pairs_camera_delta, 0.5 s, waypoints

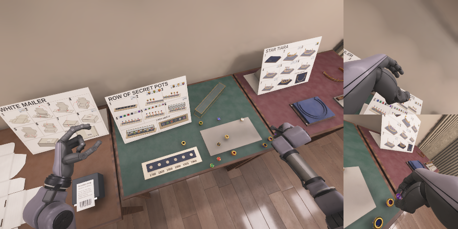R 574 111 856, 0 49 87, 68 -64 36, 13, tips 15 33 124, 22 62 125, 5 59 125, -12 43 56, -28 40 51. L -257 68 503, 73 -52 45, 62 77 -12, 48, tips 15 -15 124, 23 -78 125, 5 -78 125, -11 -40 66, -27 -38 59. Base. Head -17 60. Camera 877, 0 -50 -87

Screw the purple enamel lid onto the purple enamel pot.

R: position x=-2 y=+15 z=+22 grip=-13 thumb thumb_x=+1 thumb_y=+7 thumb_z=-2 index index_x=+0 index_y=-5 index_z=-1 middle middle_x=+0 middle_y=-2 middle_z=-1 ring ring_x=+0 ring_y=+0 ring_z=+0 little little_x=+0 little_y=+0 little_z=+0 | L: position x=+0 y=+0 z=+0 grip=+1 thumb thumb_x=+0 thumb_y=+0 thumb_z=+0 index index_x=+0 index_y=+0 index_z=+0 middle middle_x=+0 middle_y=+0 middle_z=+0 ring ring_x=+0 ring_y=-1 ring_z=+0 little little_x=+0 little_y=+0 little_z=-1 | base forward=+0 left=+0 turn_left=+0.0
